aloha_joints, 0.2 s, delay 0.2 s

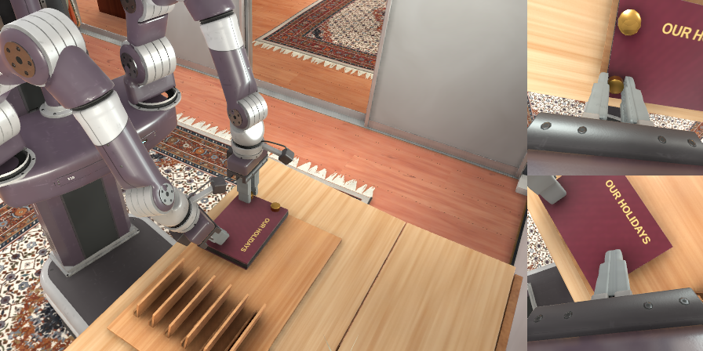R joints -19 34 21 102 81 31 44, 438 57 48, 9 56 -82, 99 -16 0, 0. L joints 1 13 38 105 0 24 -168, 382 195 44, 0 0 -100, 23 -97 0, 21. Torso joints 494. Base. Camera 922 -336 741, -52 56 -65, 73 69 1
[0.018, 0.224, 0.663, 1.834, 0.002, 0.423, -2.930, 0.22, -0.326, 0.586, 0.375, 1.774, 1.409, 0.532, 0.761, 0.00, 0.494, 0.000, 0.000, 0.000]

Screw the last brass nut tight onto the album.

[0.015, 0.234, 0.659, 1.826, -0.011, 0.433, -2.924, 0.38, -0.328, 0.593, 0.377, 1.769, 1.412, 0.530, 0.759, 0.00, 0.494, 0.000, 0.000, 0.000]
